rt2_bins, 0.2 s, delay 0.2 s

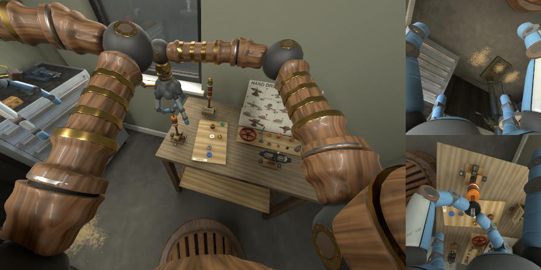R 695 90 249, 0 0 -100, 59 -81 0, 24, tips 0 -24 162, 129 0 171, 0 20 163, -120 0 176. L 490 533 427, 5 1 -100, -56 -83 -4, 195, tips 0 110 179, 110 0 179, 0 -110 179, -110 0 179. Camera 113 -7 761, 61 -7 -79, -10 -99 0

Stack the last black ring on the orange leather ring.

0 128 128 117 128 128 128 243 128 128 128 128 128 128 128 128 128 128 128 128 128 128 128 128 128 128 0 128 128 128 128 128 128 128 128 128 128 128 128
